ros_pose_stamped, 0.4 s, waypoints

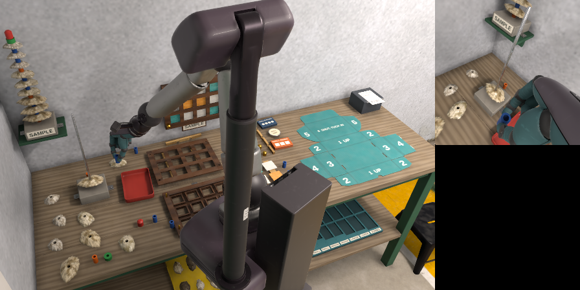R 532 127 276, -2 31 -95, 100 6 0, 2, tips 15 35 124, 16 60 125, 7 45 63, -10 43 56, -22 42 51. Base. Camera -425 540 1152, 57 -52 -64, -67 -74 1
pose: {position: {x: 0.5325, y: 0.1268, z: 0.2756}, orientation: {x: -0.678, y: -0.719, z: -0.105, w: 0.115}}
gripper: {position: 0.0020}
thumb: {thumb_x: 0.0149, thumb_y: 0.0355, thumb_z: 0.1235}
index: {index_x: 0.0159, index_y: 0.0602, index_z: 0.1246}
middle: {middle_x: 0.0066, middle_y: 0.0448, middle_z: 0.0630}
ring: {ring_x: -0.0100, ring_y: 0.0434, ring_z: 0.0557}
little: {little_x: -0.0218, little_y: 0.0417, little_z: 0.0511}
base: {forward: 0.0000, left: 0.0000, turn_left: 0.000}

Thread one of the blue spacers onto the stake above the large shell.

pose: {position: {x: 0.6237, y: 0.1519, z: 0.3609}, orientation: {x: -0.758, y: -0.634, z: -0.122, w: 0.098}}
gripper: {position: 0.0000}
thumb: {thumb_x: 0.0161, thumb_y: 0.0472, thumb_z: 0.1195}
index: {index_x: 0.0170, index_y: 0.0495, index_z: 0.1213}
middle: {middle_x: 0.0066, middle_y: 0.0448, middle_z: 0.0629}
ring: {ring_x: -0.0101, ring_y: 0.0437, ring_z: 0.0554}
little: {little_x: -0.0214, little_y: 0.0417, little_z: 0.0512}
